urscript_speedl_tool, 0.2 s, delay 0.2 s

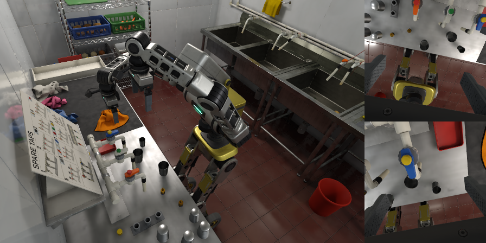R -295 758 847, 0 100 0, -51 0 86, 110. L -115 519 670, 0 100 0, -51 0 86, 110. Base. Camera 1095, 5 68 73, 100 -7 0

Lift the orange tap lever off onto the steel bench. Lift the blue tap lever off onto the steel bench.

speedl(in_tool([0.018, -0.012, 0.015, 0.00, 0.00, 0.00]), a=5) # right
rq_move(93) # right
speedl(in_tool([0.028, -0.014, 0.080, 0.00, 0.00, 0.00]), a=5) # left
rq_move(93) # left
set_base([0.000, 0.000, 0.00])
